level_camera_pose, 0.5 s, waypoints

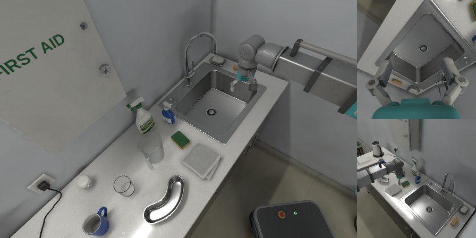R 208 596 575, 0 100 0, -99 0 -10, 70. Camera 1864, -8 80 59, 100 10 0
R552649394500600500401500490070

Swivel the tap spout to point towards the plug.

R552649404492600500404492472070
